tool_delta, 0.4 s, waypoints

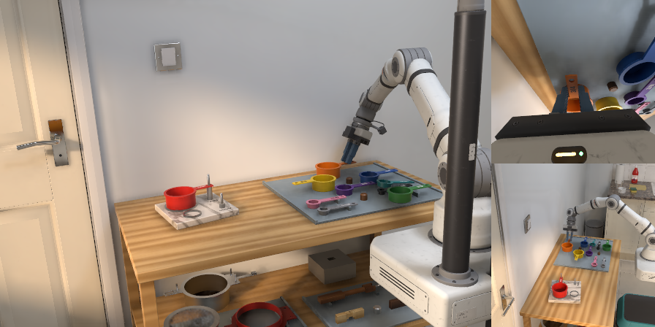R 334 510 1772, -42 90 -15, 33 0 -94, 20. Base. Camera 571, -2 27 96, 100 6 0

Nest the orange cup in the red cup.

R494501490500500500491 B500500500
